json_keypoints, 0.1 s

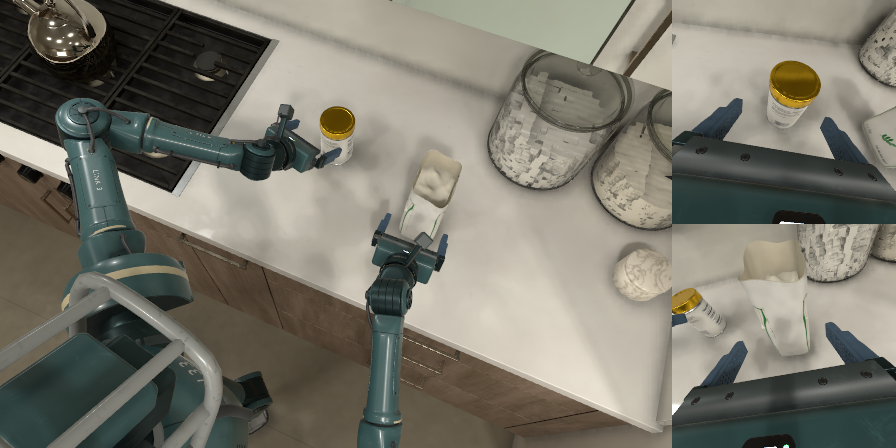R 567 227 134, 61 64 -47, 72 -69 -1, 110. L 458 514 125, 70 41 -58, 51 -86 0, 110. Camera 252 -106 1075, 16 39 -91, 93 -36 1
{"right": {"points": [494.6, 150.2, 190.5, 520.2, 271.9, 134.3, 614.4, 182.3, 133.4]}, "left": {"points": [373.2, 463.9, 194.2, 490.5, 457.5, 124.8, 424.7, 569.6, 125.0]}}

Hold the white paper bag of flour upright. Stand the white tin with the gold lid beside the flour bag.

{"left": {"points": [372.8, 463.3, 194.6, 490.1, 456.8, 125.2, 424.5, 569.0, 125.4]}}
